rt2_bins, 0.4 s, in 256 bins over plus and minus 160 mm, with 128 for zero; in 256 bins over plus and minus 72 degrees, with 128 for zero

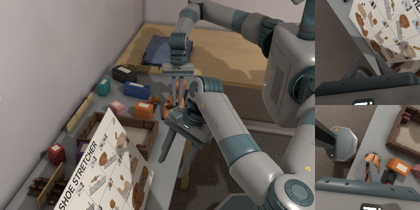R 443 -199 75, 0 30 -96, 100 0 0, 12. L 502 313 191, 30 5 -95, 75 -63 20, 60. Base. Camera 582 1069 905, -4 -83 -55, -100 3 2

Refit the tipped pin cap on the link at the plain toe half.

0 128 128 123 128 128 128 255 128 128 128 128 128 128 135 128 128 128
